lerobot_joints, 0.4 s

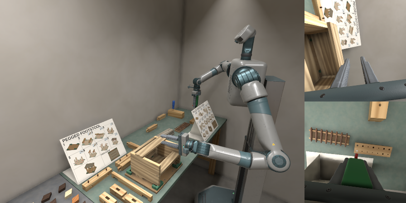R joints 85 89 -115 123 73 -65 59, 364 -505 218, 0 1 -100, -36 -93 -1, 42. L joints -26 27 12 118 86 -19 33, 514 356 261, 94 -32 -11, 10 -4 99, 34. Torso joints 929. Base. Camera 307 1312 823, 27 -91 -31, -96 -29 1
{"right_j1.pos": 85.3, "right_j2.pos": 88.9, "right_j3.pos": -115.2, "right_j4.pos": 123.0, "right_j5.pos": 73.1, "right_j6.pos": -65.2, "right_j7.pos": 59.2, "right_grip.pos": 33, "left_j1.pos": -26.2, "left_j2.pos": 27.3, "left_j3.pos": 12.3, "left_j4.pos": 118.5, "left_j5.pos": 86.1, "left_j6.pos": -19.0, "left_j7.pos": 33.1, "left_grip.pos": 26, "t1.pos": 928.9, "forward.pos": 0.0, "left.pos": 0.0, "turn_left.pos": 0.0}

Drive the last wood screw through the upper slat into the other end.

{"right_j1.pos": 82.3, "right_j2.pos": 87.9, "right_j3.pos": -116.6, "right_j4.pos": 120.5, "right_j5.pos": 70.8, "right_j6.pos": -61.0, "right_j7.pos": 58.9, "right_grip.pos": 25, "left_j1.pos": -26.3, "left_j2.pos": 27.3, "left_j3.pos": 12.3, "left_j4.pos": 118.5, "left_j5.pos": 86.2, "left_j6.pos": -18.9, "left_j7.pos": 33.0, "left_grip.pos": 26, "t1.pos": 929.1, "forward.pos": 0.1, "left.pos": 0.0, "turn_left.pos": 0.0}
